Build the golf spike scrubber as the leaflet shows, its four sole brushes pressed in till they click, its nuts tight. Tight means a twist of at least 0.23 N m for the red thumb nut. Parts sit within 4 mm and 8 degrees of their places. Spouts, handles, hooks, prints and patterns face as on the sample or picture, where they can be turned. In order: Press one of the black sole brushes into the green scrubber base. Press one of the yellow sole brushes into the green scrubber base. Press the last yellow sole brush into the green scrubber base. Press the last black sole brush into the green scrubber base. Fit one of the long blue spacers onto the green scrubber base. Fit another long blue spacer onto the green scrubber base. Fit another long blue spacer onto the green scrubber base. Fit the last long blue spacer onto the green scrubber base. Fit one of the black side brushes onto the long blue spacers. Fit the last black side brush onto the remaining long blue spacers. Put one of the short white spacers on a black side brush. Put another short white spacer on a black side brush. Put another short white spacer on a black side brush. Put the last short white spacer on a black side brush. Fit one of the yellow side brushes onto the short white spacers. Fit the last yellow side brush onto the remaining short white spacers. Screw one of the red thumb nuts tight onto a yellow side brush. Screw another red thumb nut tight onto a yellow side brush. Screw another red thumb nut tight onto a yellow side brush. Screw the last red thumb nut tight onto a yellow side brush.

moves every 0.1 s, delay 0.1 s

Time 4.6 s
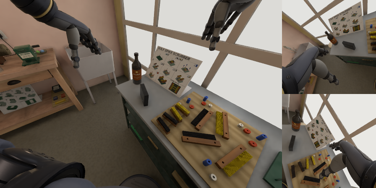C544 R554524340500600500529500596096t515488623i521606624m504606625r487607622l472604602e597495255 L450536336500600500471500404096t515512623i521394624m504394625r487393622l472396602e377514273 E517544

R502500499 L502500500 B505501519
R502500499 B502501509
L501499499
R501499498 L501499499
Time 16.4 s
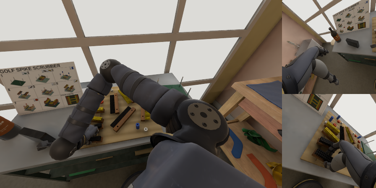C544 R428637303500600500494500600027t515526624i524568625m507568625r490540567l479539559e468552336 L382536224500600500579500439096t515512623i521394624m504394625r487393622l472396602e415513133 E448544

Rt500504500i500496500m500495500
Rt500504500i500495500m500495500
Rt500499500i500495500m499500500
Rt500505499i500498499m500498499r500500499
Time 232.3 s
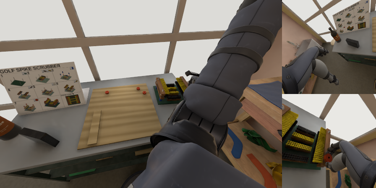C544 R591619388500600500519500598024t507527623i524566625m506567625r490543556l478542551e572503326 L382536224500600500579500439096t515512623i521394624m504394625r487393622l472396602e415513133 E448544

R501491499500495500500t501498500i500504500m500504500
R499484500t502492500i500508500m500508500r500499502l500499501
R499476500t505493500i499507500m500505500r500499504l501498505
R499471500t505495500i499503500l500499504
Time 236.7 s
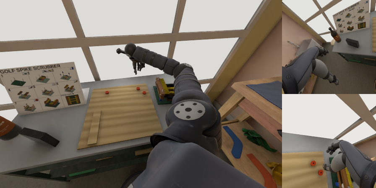C544 R490602417500600500542500591041t515518625i524575626m506575625r490541566l479539559e551567357 L382536224500600500579500439096t515512623i521394624m504394625r487393622l472396602e415513133 E448544

R500553500
R500552500
R500549500
R500540499
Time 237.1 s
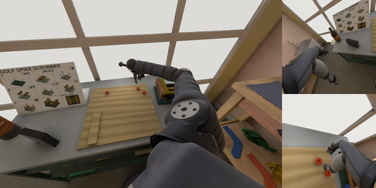C544 R490625417500600500542500591041t515518625i524575626m506575625r490541566l479539559e551573355 L382536224500600500579500439096t515512623i521394624m504394625r487393622l472396602e415513133 E448544

R500528499
R500514500
hold
hold
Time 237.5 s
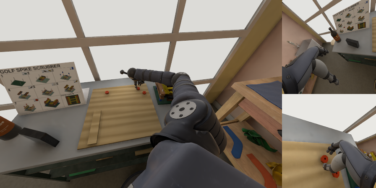C544 R490638417500600500542500591041t515518625i524575626m506575625r490541566l479539559e550578355 L382536224500600500579500439096t515512623i521394624m504394625r487393622l472396602e415513133 E448544

hold
hold
R501507500e500497501
R501514500e499501500
R501516500
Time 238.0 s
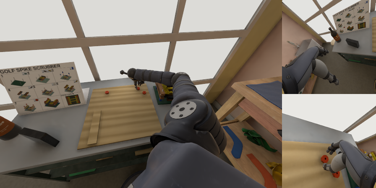C544 R490639417500600500542500591041t515518625i524575626m506575625r490541566l479539559e550577355 L382536224500600500579500439096t515512623i521394624m504394625r487393622l472396602e415513133 E448544

R500515499
R500509500
hold
hold
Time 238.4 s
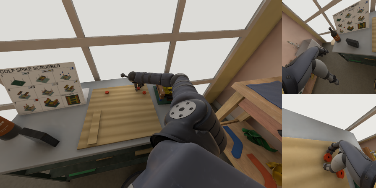C544 R490645417500600500542500591041t515518625i524575626m506575625r490541566l479539559e549579354 L382536224500600500579500439096t515512623i521394624m504394625r487393622l472396602e415513133 E448544

hold
Rt500505500i500494500m500496501
hold
Rt500505500i500493500m500495500
Rt500505500i500494500m500494500
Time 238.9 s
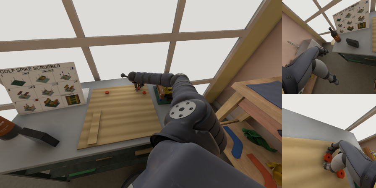C544 R491645417500600500542500591034t515522625i524570626m506572626r490541566l479539559e549579354 L382536224500600500579500439096t515512623i521394624m504394625r487393622l472396602e415513133 E448544

Rt500505500i500493500m500494500
Rt500500499i500498500m500494500
Rt501504499i499496499m500498499
Rt501511497i499494498m500497498r500500499l500501499
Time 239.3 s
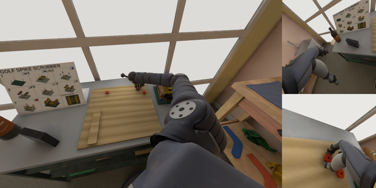C544 R491645417500600500542500591027t515523625i524565626m506566626r490541566l479539559e549579355 L382536224500600500579500439096t515512623i521394624m504394625r487393622l472396602e415513133 E448544

Rt502518496i499492497m500495497r500500497l501500497
Rt502519495i499491497m500493497l501500497
R501493499t502518496r500500497l501500497
R502482500r500500497l501500497
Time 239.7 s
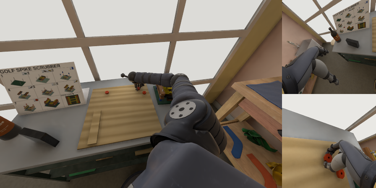C544 R491645417500600500542500591025t515525624i524565625m507566625r490541563l479539557e549579354 L382536224500600500579500439096t515512623i521394624m504394625r487393622l472396602e415513133 E448544

R510471501500503500500
R522463502500507500500r500500497l500500498
R532460502500510500500
R539462503500512500500
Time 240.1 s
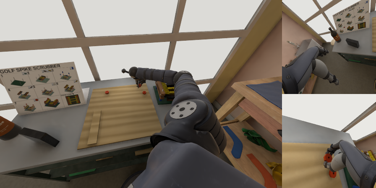C544 R495634418500600500546500589025t515525624i524564625m507566625r490540560l479539554e554574354 L382536224500600500579500439096t515512623i521394624m504394625r487393622l472396602e415513133 E448544

R542465503499513500500r500501498l500501499
R542466504499513500500
R542468504500513500500
R544471504500514500500r499501498l500501499
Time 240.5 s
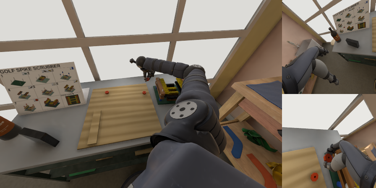C544 R513618419500600500562500578025t515525624i524564625m507566625r490541558l479540552e563565352 L382536224500600500579500439096t515512623i521394624m504394625r487393622l472396602e415513133 E448544

R548478504500515500500
R552488504500516500500
R554496504500516500500r500501499l500501499
R554499505499517499500
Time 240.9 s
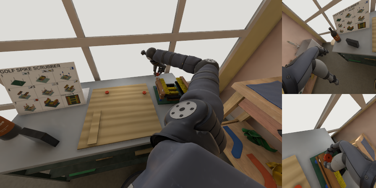C544 R534608421500600500578500563025t515525624i524564625m507566625r490542556l478541551e572556348 L382536224500600500579500439096t515512623i521394624m504394625r487393622l472396602e415513133 E448544

R554499505499517499500
R554499504500517500500
R554498504501517500500
R554498504500517499500
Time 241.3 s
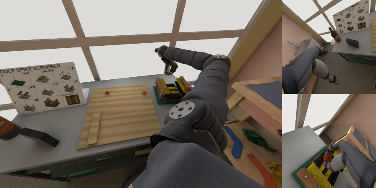C544 R557608423500600500591500541025t515525624i524564625m507566625r490543556l478542551e578550344 L382536224500600500579500439096t515512623i521394624m504394625r487393622l472396602e415513133 E448544

R554499505500516499500
R553500505500516500500
R542506504500513500500
R523515502500508499500
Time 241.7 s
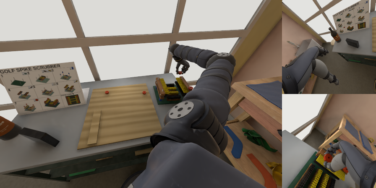C544 R581608425500600500599500517025t515525624i524564625m507566625r490543556l478542551e579549343 L382536224500600500579500439096t515512623i521394624m504394625r487393622l472396602e415513133 E448544

R509516500500503499500
R502508500
R500501500
hold
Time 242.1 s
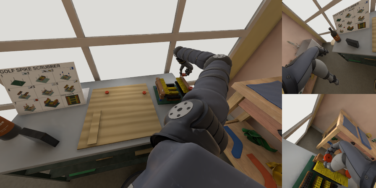C544 R588613425500600500600500509025t515525624i524564625m507566625r490543556l478542551e578551344 L382536224500600500579500439096t515512623i521394624m504394625r487393622l472396602e415513133 E448544

hold
R500502500
R501504500
R501506500
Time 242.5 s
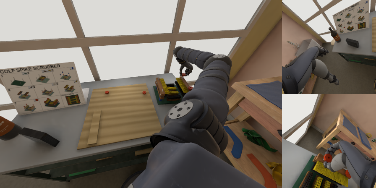C544 R588613426500600500600500510025t515525624i524564625m507566625r490543556l478542551e577551345 L382536224500600500579500439096t515512623i521394624m504394625r487393622l472396602e415513133 E448544

R500506500
R500506500
R500506500
R500504499
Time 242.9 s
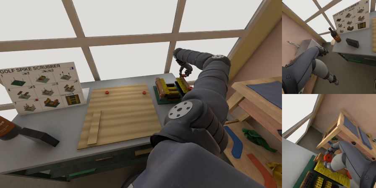C544 R588616426500600500600500510025t515525624i524564625m507566625r490543556l478542551e577552345 L382536224500600500579500439096t515512623i521394624m504394625r487393622l472396602e415513133 E448544

hold
hold
hold
hold
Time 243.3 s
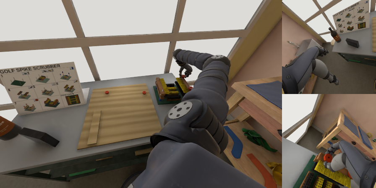C544 R588617425500600500600500510025t515525624i524565625m507566625r490543556l478542551e577552345 L382536224500600500579500439096t515512623i521394624m504394625r487393622l472396602e415513133 E448544

R500503500
R500505500500502500500
R500504501500510500500
R499502500500517500500
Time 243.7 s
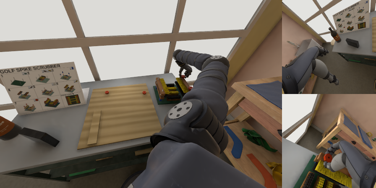C544 R588618426500600500600500507025t515525624i524564625m507566625r490543556l478542551e577552345 L382536224500600500579500439096t515512623i521394624m504394625r487393622l472396602e415513133 E448544

R499502500500512500500
R499502500500505500500
hold
hold
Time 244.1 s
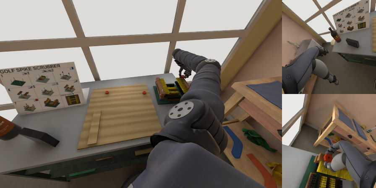C544 R588618426500600500600500492025t514526624i524564625m507566625r490543556l478542551e573557348 L382536224500600500579500439096t515512623i521394624m504394625r487393622l472396602e415513133 E448544

R503499499t502509498i499496499m499496499
R507497499500499500500t499500500i500499500m500499500
R511497506500494500500t500499500i500502500m500502500
R515498513500489500500t500499500i500504500m501504500
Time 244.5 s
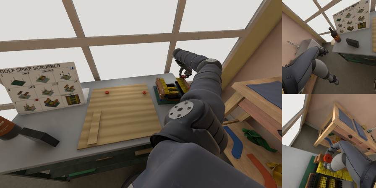C544 R589618426500600500600500494028t513521625i524564625m507565625r490543556l478542551e574557347 L382536224500600500579500439096t515512623i521394624m504394625r487393622l472396602e415513133 E448544

R519499514500486500500t502501499i500505500m500505500
R523499509500486499500t502502499i500509500m500507500r500499502l500499501
R523499500500486499500t500505499r500497503l501498505
R519499492500485499500t497507499r500498506l500499504
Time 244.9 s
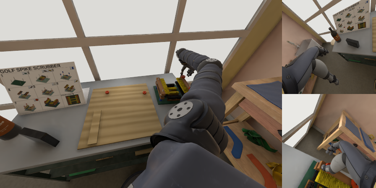C544 R596618431500600500599500514044t519513625i524572625m507573625r490542557l478541551e574556347 L382536224500600500579500439096t515512623i521394624m504394625r487393622l472396602e415513133 E448544

R510498485500485499500t494507499r500499504l501498504e521470481
R500499481500485500500t490503499l501499504
R489501483500484501500t490497500i499500500r500500502l501499504
R482501489499484500500t493494501r500500502l500501503
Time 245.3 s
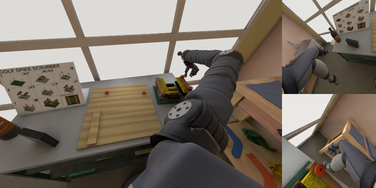C544 R599617426500600500594500534035t516525623i524575625m507574625r490540562l479539557e581545341 L382536224500600500579500439096t515512623i521394624m504394625r487393622l472396602e415513133 E448544

R480501499499485500500t497494501r500500502l500500502
R481501508500486500500t501496501r500500502
R485500514500486500500t503497500r500500502
R489500519500486500500t506498501r500500502
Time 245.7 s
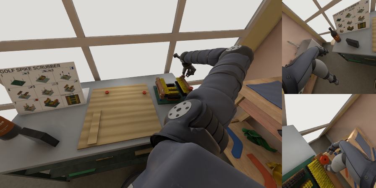C544 R591617426500600500584500555042t509518624i523575625m507574625r490540565l478539560e584540337 L382536224500600500579500439096t515512623i521394624m504394625r487393622l472396602e415513133 E448544

R497500521501486500500t507501500
R504500521501486500500t508504500
R512501516500486500500t505507500
R517501509500486500500t502509500
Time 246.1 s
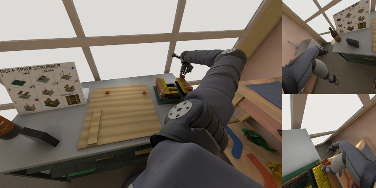C544 R590617434500600500570500571047t517512624i523575625m507574625r490540566l478539560e583543340 L382536224500600500579500439096t515512623i521394624m504394625r487393622l472396602e416513133 E448544

R519500499501486500500t499509500
R518499490501486500500t495508499
R512500483500486499500t492502500
R504501480499485499500t489494501
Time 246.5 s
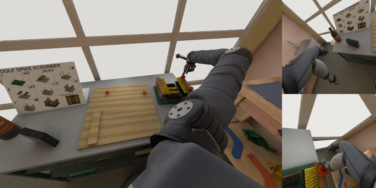C544 R596617433500600501554500584030t525530623i523575625m507574625r490540566l478539560e585541337 L382536224500600500579500439096t515512623i521394624m504394625r487393622l472396602e415513133 E448544

R491502481499485500500t489487502
R480502487500485500500t492485502
R476501496500485500500t496487501
R477501504500485500500t500490500
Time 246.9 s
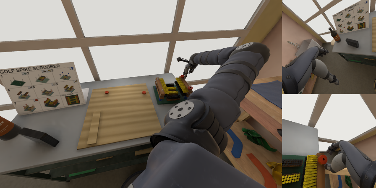C544 R591618428500600500534500594040t510520624i523575625m507574625r490540566l478539560e588536332 L382536224500600500579500439096t515512623i521394624m504394625r487393622l472396602e415513134 E448544

R482500512500486500500t503494500
R488500516500486501500t505498500
R495501518500486501500t506503501
R503501518500486500500t505508500
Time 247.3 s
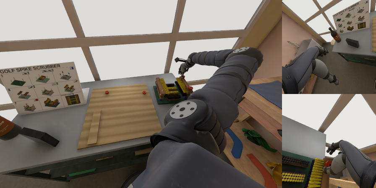C544 R584618433500600500512500599053t512507624i523575625m507574625r490540566l478539560e588540334 L382536224500600500579500439096t515512623i521394624m504394625r487393622l472396602e415513134 E448544

R511501514500486499500t502511500
R518501507500486499500t498514500
R522501497501486500500t493512500
R521502488501486500500
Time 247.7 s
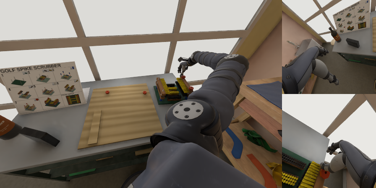C544 R587617437500600500492500600038t525521624i523575625m507574625r490540566l478539560e587548337 L382536224500600500579500439096t515512623i521394624m504394625r487393622l472396602e416513133 E448544

R515502480500485499500t488496500 L504499500
R505502476499485499500t489487501 L502499499
R492502478500485500500t494482502
R481500484500485500500t498485501 L498500497
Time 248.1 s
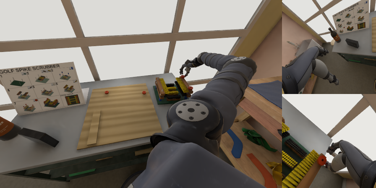C544 R590618430500600500471500596034t510525623i523575625m507574625r490540566l478539560e589548333 L382536224500600500579500439096t515512623i521394624m504394625r487393622l472396602e414513133 E448544

R477500492500486500500t502489501
R478500500499486500500t505494501
R482501509499486500500t507499501
R486501513500487500500t507503501
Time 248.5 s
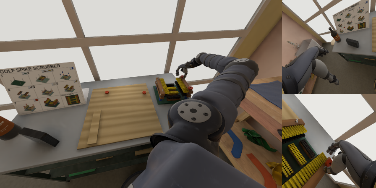C544 R581618428500600500450500587051t510509624i523575625m507574625r490540566l478539560e591549332 L382536224500600500579500439096t515512623i521394624m504394625r487393622l472396602e415513134 E448544

R487500510500492500500t504508500
R490501503500497500500t500512500
R502501489t499511500
R515500477t499505500
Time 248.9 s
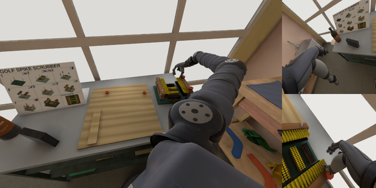C544 R576618430500600500442500581044t516515625i523575625m507575625r490540566l478539560e587552336 L382536224500600500579500439096t515512623i521394624m504394625r487393622l472396602e415513133 E448544

R527499482
R531499495
R520500502
hold
